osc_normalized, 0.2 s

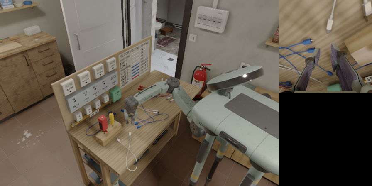R 627 263 882, 23 -11 -97, 43 90 0, 27. Base. Camera -180 825 1919, 62 -49 -62, -62 -79 1

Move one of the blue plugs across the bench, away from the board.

[0.290, -0.146, 0.045, 0.003, 0.004, 0.349, 0.54, 0.000, 0.000, 0.000]
